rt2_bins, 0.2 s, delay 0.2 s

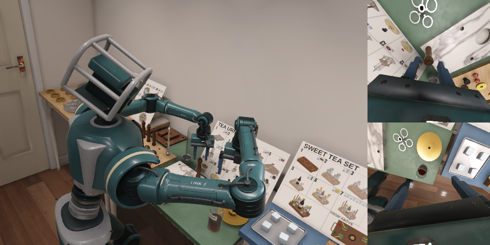R 439 -233 285, 0 1 -100, 67 -74 0, 110. L 505 76 151, -1 0 -100, -84 54 0, 45. Base. Camera -192 -808 907, 49 74 -45, 85 -52 7

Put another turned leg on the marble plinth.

0 128 128 128 128 128 128 0 135 158 135 128 128 128 150 128 128 128
